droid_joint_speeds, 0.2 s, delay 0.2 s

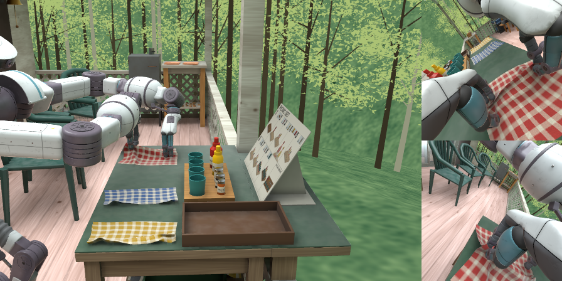R joints 120 -14 -87 89 88 -57 -6, 441 479 59, -1 0 -100, -29 96 1, 0, tips 22 41 152, 30 58 153, 6 55 152. L joints 97 88 -66 99 124 -70 -71, 598 526 25, 0 -1 -100, -28 96 -1, 38, tips 21 -28 153, 30 -87 154, 6 -87 154. Torso joints 287. Base. Camera 1215 -1056 633, -24 92 -31, 97 26 1

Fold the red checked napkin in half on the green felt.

[0.00, 0.00, 0.00, 0.00, 0.00, 0.00, 0.00, 1.00, 0.000, 0.000, 0.000, 0.000, 0.000, 0.000, 0.000, 0.000, 0.000, -0.02, 0.00, -0.01, 0.00, 0.00, 0.02, -0.01, 0.68, 0.000, 0.000, 0.000, 0.000, 0.000, 0.000, 0.000, 0.000, 0.000, 0.000, 0.000, 0.000, 0.00]
